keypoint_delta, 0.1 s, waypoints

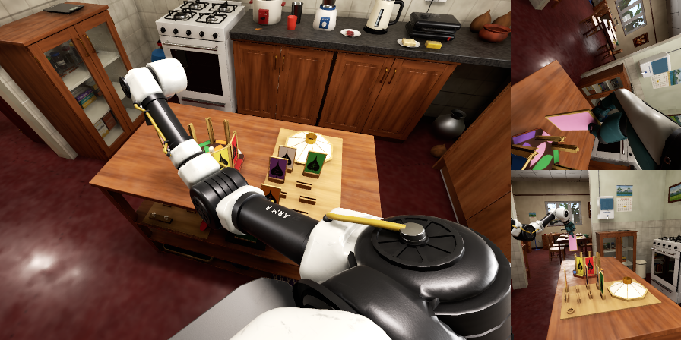R -304 440 593, 2 90 43, -97 -9 22, 0, tips 15 38 124, 23 53 125, 6 53 125, -10 42 56, -22 42 51. Base. Head -35 50. Camera 1542, 0 77 64, 100 0 0

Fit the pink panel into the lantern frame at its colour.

R499500498504501500495500502t502516494i498491496m499492496r500499501l500500500 B502498500 E502500
